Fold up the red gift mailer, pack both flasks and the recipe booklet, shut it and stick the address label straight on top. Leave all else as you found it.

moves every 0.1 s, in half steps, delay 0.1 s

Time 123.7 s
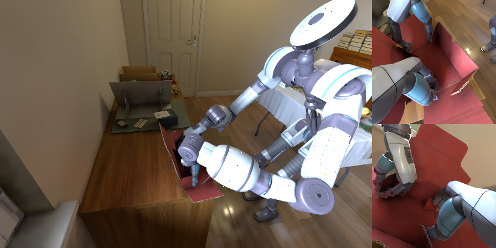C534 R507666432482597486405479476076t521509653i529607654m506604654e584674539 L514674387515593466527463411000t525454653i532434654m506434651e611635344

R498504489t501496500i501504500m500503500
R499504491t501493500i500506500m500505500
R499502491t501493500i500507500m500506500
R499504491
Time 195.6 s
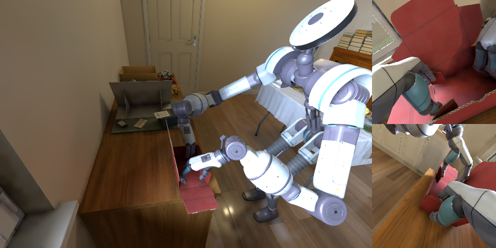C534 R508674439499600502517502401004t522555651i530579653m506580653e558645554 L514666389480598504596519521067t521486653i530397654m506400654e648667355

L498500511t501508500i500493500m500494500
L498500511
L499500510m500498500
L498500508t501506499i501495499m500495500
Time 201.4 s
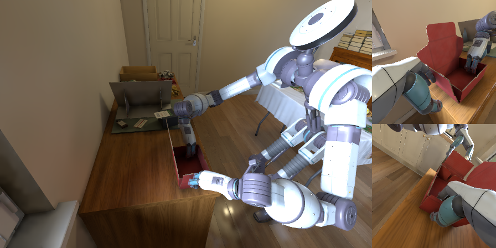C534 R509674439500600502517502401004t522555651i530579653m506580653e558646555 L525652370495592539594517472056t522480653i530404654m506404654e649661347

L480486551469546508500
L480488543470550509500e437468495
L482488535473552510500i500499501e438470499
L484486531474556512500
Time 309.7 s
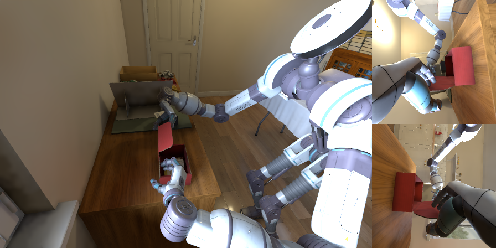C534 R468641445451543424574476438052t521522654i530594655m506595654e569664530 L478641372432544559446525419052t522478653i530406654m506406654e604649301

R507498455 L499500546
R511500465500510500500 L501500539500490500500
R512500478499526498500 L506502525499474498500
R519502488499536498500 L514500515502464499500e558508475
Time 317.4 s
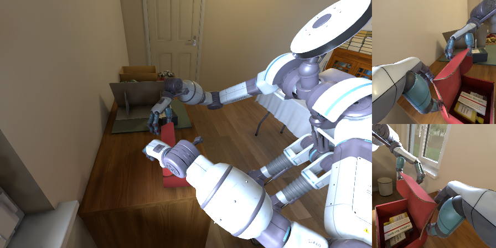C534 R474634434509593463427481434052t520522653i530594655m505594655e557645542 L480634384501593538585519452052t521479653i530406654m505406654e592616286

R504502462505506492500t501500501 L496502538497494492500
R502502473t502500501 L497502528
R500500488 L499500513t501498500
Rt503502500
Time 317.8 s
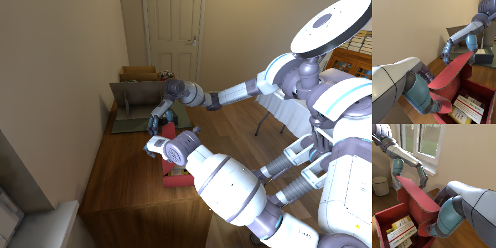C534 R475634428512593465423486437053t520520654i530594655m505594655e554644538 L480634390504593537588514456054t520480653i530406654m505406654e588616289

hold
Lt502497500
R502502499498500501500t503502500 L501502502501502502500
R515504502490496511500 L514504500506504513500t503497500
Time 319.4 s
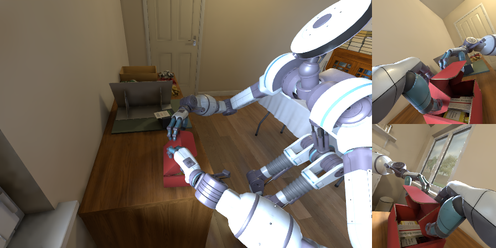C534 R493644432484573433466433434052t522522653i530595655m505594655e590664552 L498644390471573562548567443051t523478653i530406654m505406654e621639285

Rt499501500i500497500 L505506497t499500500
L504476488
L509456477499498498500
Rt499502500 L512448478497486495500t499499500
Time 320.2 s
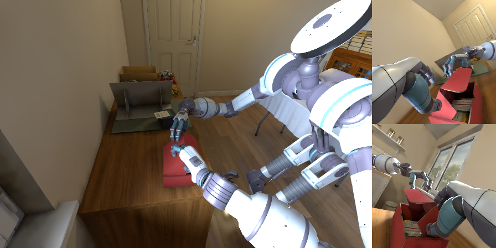C534 R494646433485570430472429435052t521522653i530594654m505594655e591665551 L501636385466576556555564446051t521478653i530406654m505406654e625621275

L506488506494478490500e498458482
L508486505492476491500e501494497
Ri500499500 L506488506492476491500
L503486505492474491500
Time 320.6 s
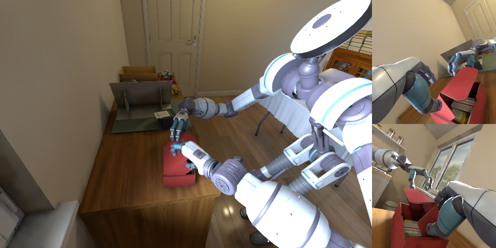C534 R494646433485570430472429435051t521522653i530594654m505594655e591665551 L503633386463581546568557453052t521478653i530406654m505406654e624618273

Rt501501500 L503488508491472489500
L505484511488462484500
L506476513484450479500
L507472515482444479500
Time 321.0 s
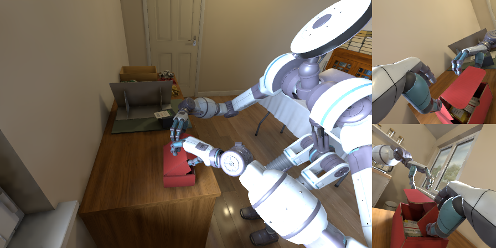C534 R494646433485570430472430435052t521522653i530594655m505594655e591665551 L504631387463587532582547467052t521478653i530406654m505406654e618627279

L506474517480442477500e382532571
L508478523479444475500e360522585
L510482534479446478500e349514601
L514498552482460483500e372516601
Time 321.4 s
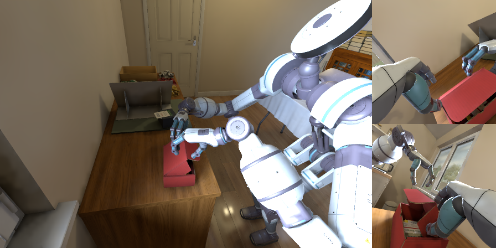C534 R494646432485570430472430435052t521522653i530594655m505594655e591665551 L505626390470595508595530498052t521478653i530406654m505406654e593633295

Rt501501500 L516514570487478491500e408520590
Ri501500500 L517530579493492497500e440526576
L516534577496498500500e457528566
L511524555
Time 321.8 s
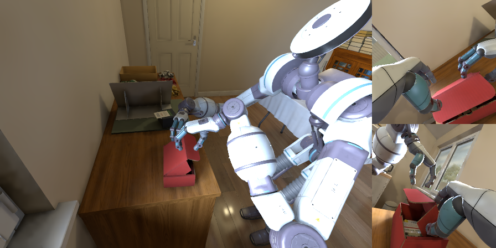C534 R494646433485570430472430435052t521522653i530594655m505594655e591665551 L508629403474597498596526511052t521478653i530406654m505406654e579638310

hold
hold
Ri499500500
hold
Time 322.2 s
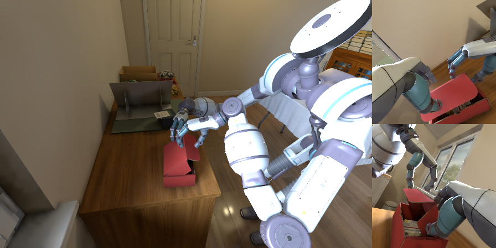C534 R494646433485570430472430435052t522522653i531594655m505594655e591665551 L509632408474596497596526511052t521478653i530406654m505406654e577639313

hold
R500500500i500499500 L501500502
R503498501 L504498502
hold
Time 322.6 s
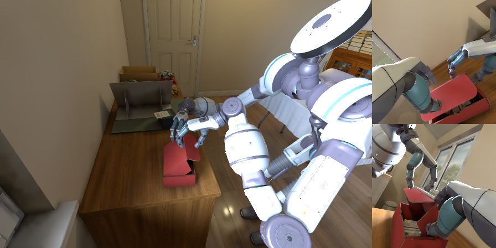C534 R494646433485570430472429435052t522522653i530594655m505594655e591665551 L509632408474596497596526510052t521478653i530406654m505406654e577639313

hold
R502500499
hold
L499502498
L496512498500500493500
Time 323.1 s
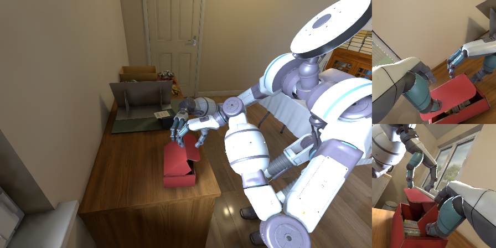C534 R494646433485570430472429435052t521522653i530594655m505594655e591665551 L510631408474596497596526510052t521478653i530406654m505406654e577639313

L495522496502502485500
L493528497503502479500
R498496501t500500501i500501500m500502500 L492526495503502482500
R490476511t500495500i500505500m500505500 L496518498501502487500
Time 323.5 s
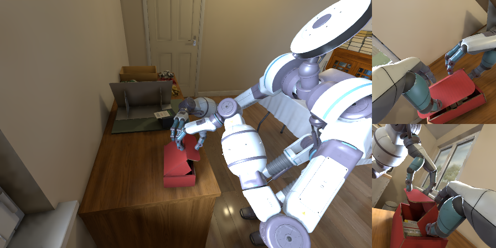C534 R494646433485570430472430435052t521521653i530594655m505594655e591665551 L509636407486599499599514510052t521478653i530406654m505406654e577640314

R481454515503498501500t500491500i500509500m500509500 L499508498
R464456499514494500500t500487500i500511500m500511500
R449474473528488499500t500488500i500511500m500511500
R440492451541482497500i500508500m500508500e373450446
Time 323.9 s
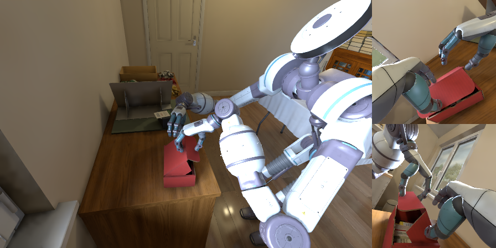C534 R488639432488576437475436427077t521509654i530606655m505606655e579658551 L509637407488599499599512509052t521478653i530406654m505405654e577640314

R437502438547478499500e366450420
R437508431549478499500e366438412
R438508433551478498500
R439508434551478498500 Lt500499500
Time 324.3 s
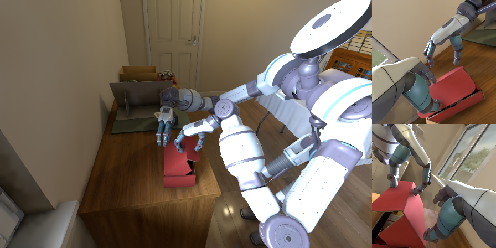C534 R476641420497593464488464407084t521505654i530610655m505610655e552646533 L509637407488599499599512509053t521479653i530406654m505405654e577640314

R443514437549480499500
R459532448538484500500
R477552465526490500500
R495566484513494501500
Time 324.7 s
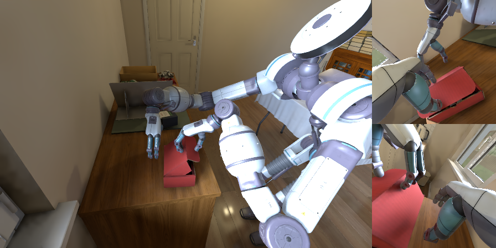C534 R467648410501600491499491400085t521505654i530610655m505610655e537633516 L509638407488599499599512509052t521478653i530406654m505405654e577640314

R508566497
R515562502
R517556501 L500500500499500503500
R519540500 L500506500498500515500
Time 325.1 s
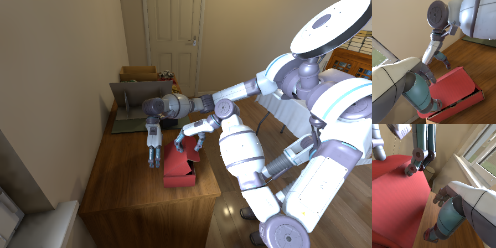C534 R469660410501600493501493400085t521505654i530610655m505610655e540639516 L509637407487599499599513509052t521478653i530406654m505405654e577640314

R520526502 L502512499498500527500e530508476
R513512501 L502518499498500534500e541514471
L497522499497500535500e543518475
R500500500 L491526501497500528500e539518480
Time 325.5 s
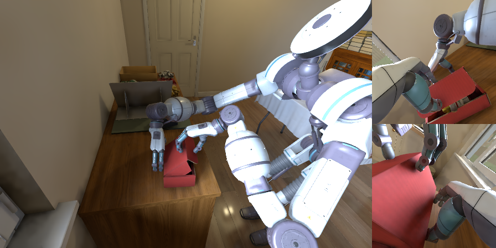C534 R472664411500600493501493400085t521505654i530610655m505610655e542641518 L508640407467594497594533509052t521478653i530406654m505406654e584643310

L486530500498502520500t500501500e531514485
L479528497500500507500e516508492
L477528498502500496500
L480522498501500494500t500499500
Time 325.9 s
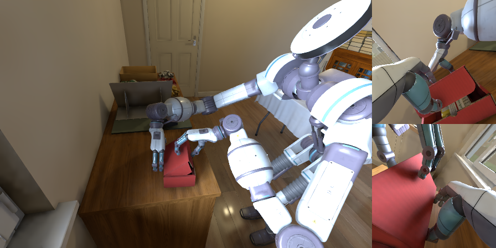C534 R472664411500600493501493400085t521505654i530610655m505610655e542641518 L504645407461592497592539509054t521480653i530406654m505406654e588645308

L490526499500500496500
L506526501
L514524500t500498500
L513518501t500497500
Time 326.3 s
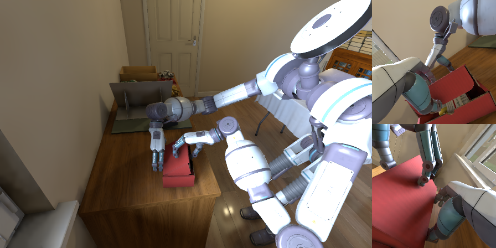C534 R472664411501600493501493400085t521505654i530610655m505610655e542641518 L504649407463593496592537509055t521481653i530405654m505404654e589646308

Lt500496500i500502500
Rt501500499 Lt501493500i500504500m500503500
L500502500
L500504500501500497500t501493499
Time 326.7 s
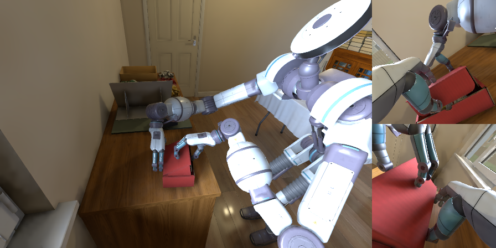C534 R472664411501600493501493400084t521506653i530610655m505610655e542641518 L505650407463593496592538509054t521479654i530406655m505404655e590647308

L499508503501500487500
R497498499t501499500 L499512506503500475500t500495499e477492512
R483480499 L499514506503500467500t500497500i500502500e469488518
R470458498 L499514506503500465500t500498500i500500499m501501500
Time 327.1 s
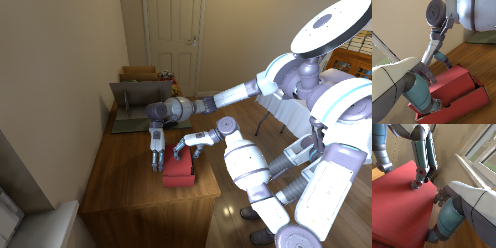C534 R471663410501600493501493400085t522505653i530610655m505610655e541640517 L506652408475597497596525509052t521478653i530408655m505405654e586646310

R475428497t500500501 L499514503503500465500t500498500i500499500
R489408502502502499500 L498514501503500465500t500498500
R496400519503508498500 L498516501502500470500t500499500
R494408542506514498500t499502500i500499500m500498500 L501516502502500477500t500498500m500502500
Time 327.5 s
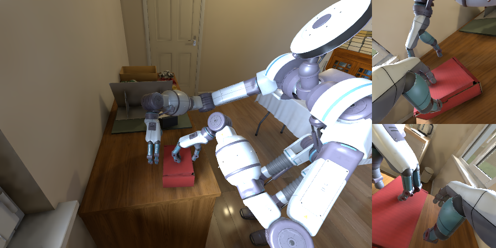C534 R468645411501600494498494400085t522505654i530610655m505610655e536632516 L506655408498600500600502509052t521478653i530406655m506405655e581645314

R485438573511526495500t499506500i500495500m500495500e495458551 L501510502t500501500i500499500m500501500
R478464599515536493500t500509500i500492500m500491500
R473480614517540489500t500511500i500490500m500490500 L500504500t500501500
R473484614517540489500t500510500i500489500m500489500 L500500500
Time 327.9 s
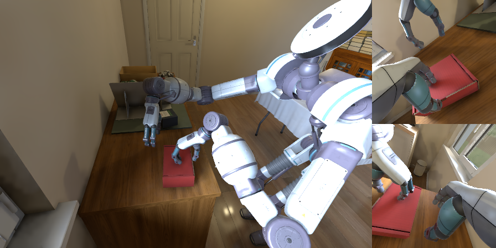C534 R464636430505600502476503403069t522513654i530603655m505602655e536625528 L507656408503600500600497509052t521478653i530405654m506406654e581645315

R472486613518540491500t500510500i500489500m500489500 L500476500i500501500
R474490612518540491500t500509500i500489500m500489500 L497452499501502497500i500501500e477476501
R474490612516540492500t500509500i500495500m500495500 L493442497500512500500
R475496609516538492500t500502500i500495500m500496500 L490454492500522500500
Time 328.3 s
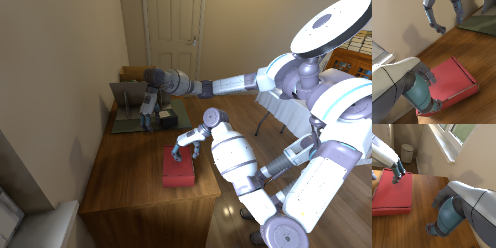C534 R459633453514598511450516415044t522525654i530590655m505590655e539619539 L506649408503600500600497506052t521478653i530406655m506406654e578641315

R475502606516538492500t500503500 L488470489500532500500
R476506603518536491500 L486482485502536499500t500498500i500502500m500502500
R476508603517536494500t500508498i500495499m500497499e513474539 L481490481503546501500t500495500i500505500m500505500
R477512605517536494500t500501500i500499500m500499500e512474537 L477492479501554502500t500495500m500505500
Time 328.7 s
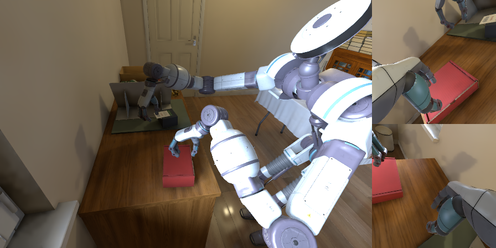C534 R454634475523596517431529433038t522529653i530587655m505587654e542615547 L504644405503600499598497480048t521477653i530408655m506408654e580637309

R477512602516536492500t499500500 L474492478501560502500t500495500i500505500m500505500
R477512602516534492500 L474492478503562501500t500496500i500504500m500504500
R477514602516534492500i500501500 L473494477503562501500t500494499i500504500m500502500
R479514597516532495500 L473492477504560502500t500499500i500501500m500501500
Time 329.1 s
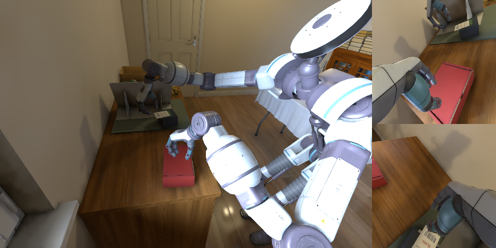C534 R450636497534592520419539456037t521529653i530586655m505587655e544611553 L499643401502600498581497441037t522471653i530414655m506413654e582631302

R485508562510522496500 L473492477503560501500t500498500i500501500m500501500
R495502525 L474494478503562501500t500501500i500499500
R500500500503500501500t501500500 L474494478503562501500
R501500497 L473492477503560501500
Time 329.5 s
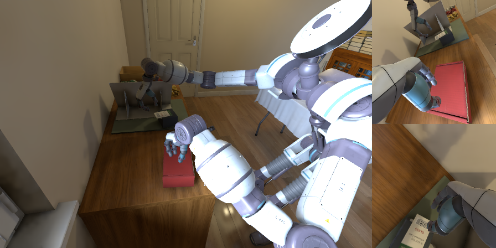C534 R448638505537591520416542466038t521529653i530587655m505587655e544610554 L493641396500600499548499413036t522470653i530414655m506414654e580627301

L474492478502560499500m500499500
L475492480502558499500
L485496488500538500500
hold
